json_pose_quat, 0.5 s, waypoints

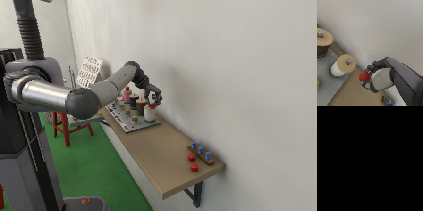R 523 3 127, 0 0 -100, 93 36 0, 19, tips 13 23 104, 21 54 106, 6 55 105, -8 36 47. Base. Camera 491 -835 462, 7 92 -38, 100 -7 -1
{"arm": {"position": [0.523, 0.003, 0.127], "rotation": [0.001, 0.564, 0.826, 0.000], "gripper": 0.019, "thumb": [0.013, 0.023, 0.104], "index": [0.021, 0.054, 0.106], "middle": [0.006, 0.055, 0.105], "ring": [-0.008, 0.036, 0.047]}, "base": [0.000, 0.000, 0.000]}

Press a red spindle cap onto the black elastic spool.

{"arm": {"position": [0.442, 0.202, 0.166], "rotation": [-0.001, 0.491, 0.871, 0.003], "gripper": 0.004, "thumb": [0.015, 0.042, 0.098], "index": [0.018, 0.043, 0.102], "middle": [0.005, 0.047, 0.102]}}
